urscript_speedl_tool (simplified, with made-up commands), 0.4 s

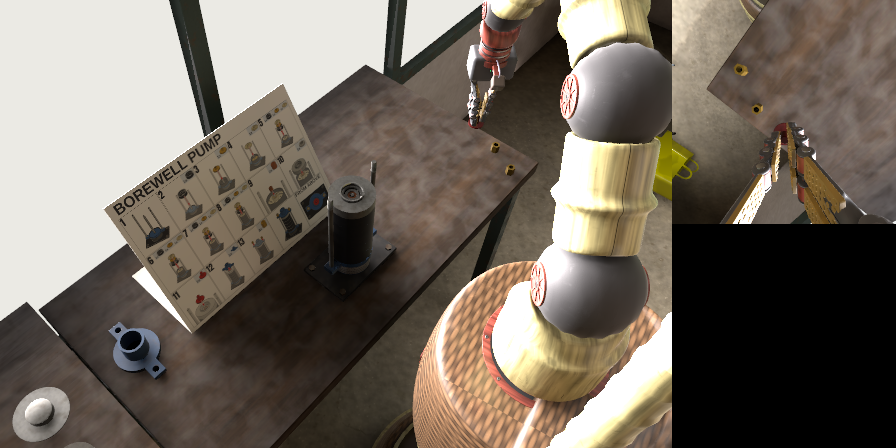R 321 970 1020, 1 100 2, -100 1 -2, 9. Base. Camera 1060, 0 81 59, 100 1 0

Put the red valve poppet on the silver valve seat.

speedl(in_tool([0.067, 0.065, -0.147, -0.01, 0.01, -0.26]), a=5)
rq_move(255)
set_base([0.000, 0.000, 0.000])
